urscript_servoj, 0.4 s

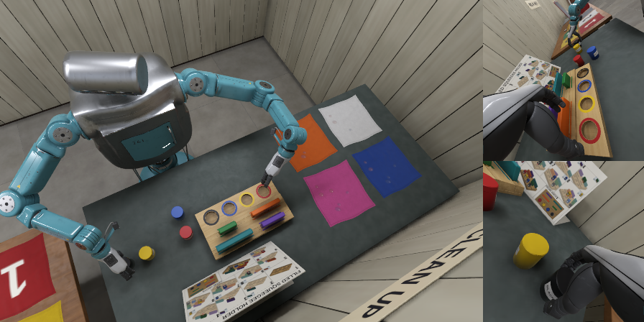R joints 43 60 -52 110 41 -57 39, 506 -292 846, 0 1 -100, 99 17 0, 67, tips 15 5 125, 21 87 125, 4 87 125. L joints 43 64 -19 92 96 -82 -46, 479 382 974, 0 0 -100, -50 87 0, 75, tips 15 -2 124, 21 -92 125, 4 -92 126. Torso joints 295. Base. Camera 761 25 2016, -34 24 -91, 48 88 6
servoj([0.7560, 1.0502, -0.9048, 1.9202, 0.7222, -0.9892, 0.6808]) # right
rq_move(77) # right
set_thumb([0.015, 0.005, 0.125]) # right
set_index([0.021, 0.087, 0.125]) # right
set_middle([0.004, 0.087, 0.125]) # right
servoj([0.7435, 1.1121, -0.3401, 1.6122, 1.6719, -1.4373, -0.8081]) # left
rq_move(56) # left
set_thumb([0.015, -0.002, 0.124]) # left
set_index([0.021, -0.092, 0.125]) # left
set_middle([0.004, -0.092, 0.126]) # left
set_torso([0.295])
set_base([0.000, 0.000, 0.0000])

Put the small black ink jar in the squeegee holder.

rq_move(111) # right
set_thumb([0.015, 0.011, 0.125]) # right
set_index([0.021, 0.079, 0.125]) # right
set_middle([0.004, 0.079, 0.125]) # right
rq_move(55) # left
